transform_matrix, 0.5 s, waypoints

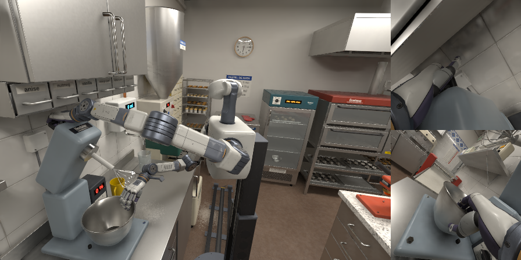R 535 82 141, 27 42 -87, 37 78 50, 30, tips 15 25 124, 21 69 125, 3 70 125, -13 68 121, -27 71 110. L 805 76 552, 48 -16 -86, -83 24 -51, 0, tips 65 -95 79, 22 -39 58, 5 -41 52, -13 -42 48, -28 -41 65. Base. Camera 306 889 845, -10 -94 -32, -99 9 5
right matrix: -0.886 0.374 0.273 0.535 0.459 0.783 0.420 0.082 -0.056 0.498 -0.865 0.141; gripper: 0.030; thumb: 0.015 0.025 0.124; index: 0.021 0.069 0.125; middle: 0.003 0.070 0.125; ring: -0.013 0.068 0.121; little: -0.027 0.071 0.110
left matrix: -0.293 -0.827 0.480 0.805 -0.956 0.244 -0.163 0.076 0.018 -0.507 -0.862 0.552; gripper: 0.000; thumb: 0.065 -0.095 0.079; index: 0.022 -0.039 0.058; middle: 0.005 -0.041 0.052; ring: -0.013 -0.042 0.048; little: -0.028 -0.041 0.065
base: 0.000 0.000 0.000

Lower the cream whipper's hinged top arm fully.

right matrix: -0.886 0.378 0.266 0.516 0.460 0.786 0.414 0.057 -0.053 0.489 -0.870 0.205; gripper: 0.045; thumb: 0.015 0.017 0.124; index: 0.021 0.076 0.125; middle: 0.004 0.077 0.125; ring: -0.013 0.078 0.121; little: -0.027 0.080 0.109
left matrix: -0.285 -0.838 0.465 0.811 -0.959 0.248 -0.140 0.074 0.002 -0.486 -0.874 0.550; thumb: 0.064 -0.095 0.079; index: 0.023 -0.042 0.058; middle: 0.005 -0.042 0.053; ring: -0.013 -0.043 0.047; little: -0.028 -0.041 0.064
